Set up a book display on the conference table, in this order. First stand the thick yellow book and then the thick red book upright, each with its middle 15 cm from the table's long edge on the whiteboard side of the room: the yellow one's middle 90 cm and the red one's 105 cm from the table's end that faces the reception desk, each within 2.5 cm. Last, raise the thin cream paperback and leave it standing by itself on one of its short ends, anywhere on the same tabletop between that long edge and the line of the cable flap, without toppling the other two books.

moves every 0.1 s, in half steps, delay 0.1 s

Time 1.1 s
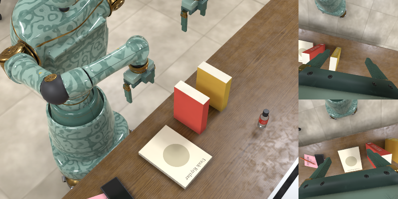C552 R482785482500600500565500576110e421732442 L535769556501600499566500575110e513727624

hold
L502504493
L509512480500500500492e513506482
L519526462e527516464
R499498501 L529540443500500500493e534522449
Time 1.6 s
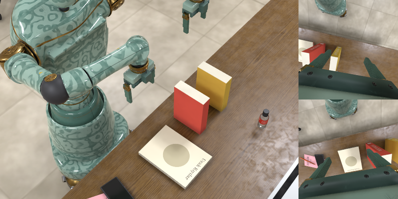C552 R482785482500600500565500576110e421732442 L537772552500600500566500575102e516729620

L535548432e533516436
L538552423499500499493e528506427
L538552420e526510420
L539552422499500499494e524516420
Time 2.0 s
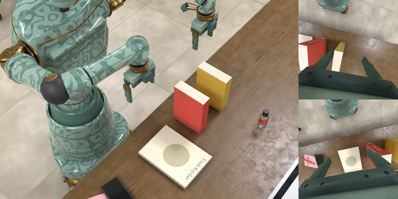C552 R482785482500600500565500576110e421732442 L545783535500600500566500575088e522731604

L540552423e518518420
L538548426
L529540440
L521526458
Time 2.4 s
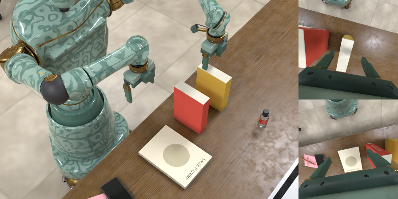C552 R482785482500600500565500576110e421732442 L553794520499600501566500575082e525736586

L512514478
L503504492499500499497
hold
hold
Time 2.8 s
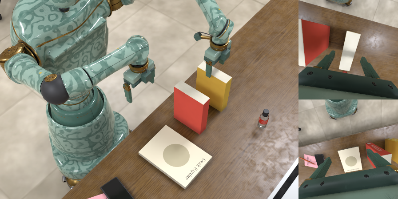C552 R482785482500600500565500576110e421732442 L555796517500600500566500576079e526737583

L500498500
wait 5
L499496501
hold
hold
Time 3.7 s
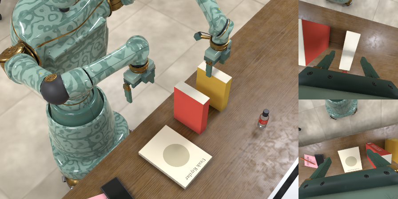C552 R482785482500600500565500576110e421733442 L555796517500600500566500575079e526737583

L499502501
L499512501
L499524501500502500496
L499540501
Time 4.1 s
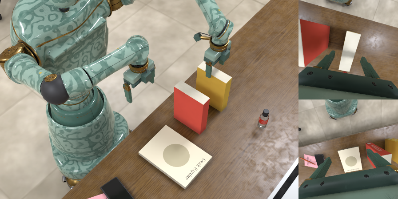C552 R482785482500600500565500576110e421733442 L555799517500600500566500575075e526738583

L500552500499500499497
L500558500
L499554501
L499544501
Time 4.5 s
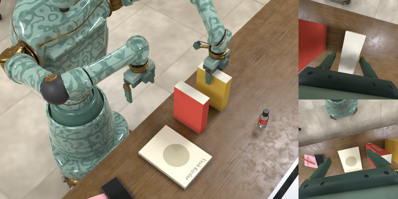C552 R482785482500600500565500576110e421733442 L555811517500600500566500575072e527744583

L499532501
L499516499
L499502499500500500497
L499498501
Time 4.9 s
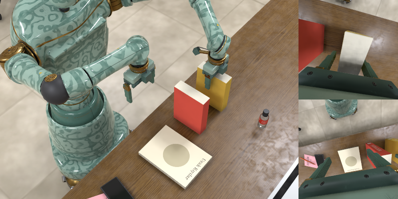C552 R482785482500600500565500576110e421732442 L555815517500600500566500575069e528746583

L499498501500500500460
L499500501500500500460
L499498501500500500460
L499498501500500500490
L500498500500500500490
L500490500500500500490
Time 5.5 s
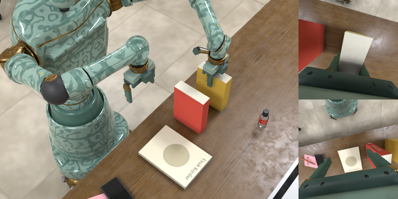C552 R482785482500600500565500576110e421733442 L555815517500600500566500575042e528747583

L500480500
L497472500
R497498500 L497470500
L499476501
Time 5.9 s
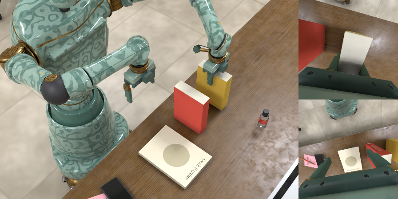C552 R482785482500600500565500576110e421732442 L555811517500600500566500575042e528745583

hold
hold
L499494499
hold
L500494503
